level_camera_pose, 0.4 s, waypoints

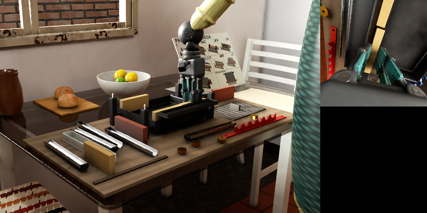R 121 390 1336, 6 100 -7, -67 10 73, 24. Base. Camera 515, 0 30 95, 100 -2 0
R530597584506600493433510573024 B500500500

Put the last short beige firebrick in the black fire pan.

R526589579506600493426509567024
